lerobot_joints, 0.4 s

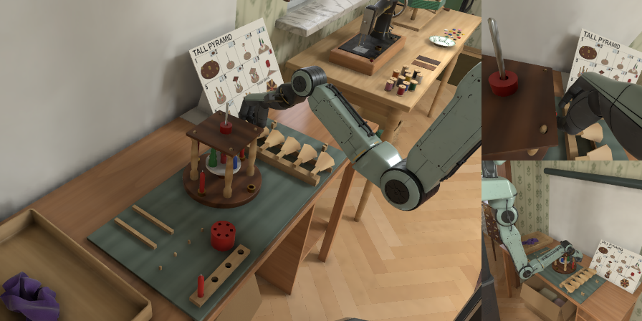R joints 9 7 107 7 -73 14, 634 -28 124, 10 25 -96, 95 -30 2, 12, tips 19 34 149, 21 79 150, 8 52 89, -13 49 80. Torso joints 703. Base. Camera 30 777 821, 48 -62 -62, -75 -66 8
{"j1.pos": 9.2, "j2.pos": 6.7, "j3.pos": 106.6, "j4.pos": 7.4, "j5.pos": -73.2, "j6.pos": 13.8, "grip.pos": 11, "thumb_x.pos": 19.3, "thumb_y.pos": 33.9, "thumb_z.pos": 149.0, "index_x.pos": 21.0, "index_y.pos": 78.6, "index_z.pos": 150.3, "middle_x.pos": 7.8, "middle_y.pos": 51.9, "middle_z.pos": 89.1, "ring_x.pos": -13.5, "ring_y.pos": 48.8, "ring_z.pos": 79.6, "t1.pos": 702.7, "forward.pos": 0.0, "left.pos": 0.0, "turn_left.pos": 0.0}

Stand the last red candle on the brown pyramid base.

{"j1.pos": 15.2, "j2.pos": 5.5, "j3.pos": 120.0, "j4.pos": 11.2, "j5.pos": -85.7, "j6.pos": 7.3, "grip.pos": 10, "thumb_x.pos": 19.3, "thumb_y.pos": 33.4, "thumb_z.pos": 148.5, "index_x.pos": 20.9, "index_y.pos": 78.3, "index_z.pos": 150.3, "middle_x.pos": 7.8, "middle_y.pos": 51.9, "middle_z.pos": 89.0, "ring_x.pos": -13.5, "ring_y.pos": 48.8, "ring_z.pos": 79.7, "t1.pos": 702.6, "forward.pos": 0.1, "left.pos": 0.0, "turn_left.pos": 0.0}
